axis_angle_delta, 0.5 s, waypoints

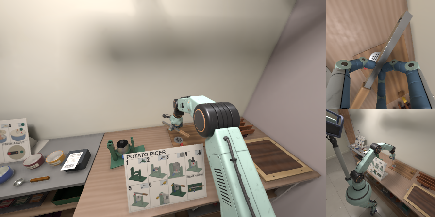R 677 2 154, 24 3 -97, 63 -76 13, 9, tips 0 -20 133, 8 6 131, -5 6 133. Base. Camera 57 195 731, 84 -14 -53, -17 -99 0

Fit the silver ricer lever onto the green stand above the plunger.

position: -3.8 18.4 6.8; rotation: -0.08 -0.11 0.99 31.1; gripper: 0.0; thumb: 0.0 0.8 -0.4; index: -0.2 -0.4 -0.2; middle: 0.4 -0.9 -0.6
base: 0.0 0.0 0.0
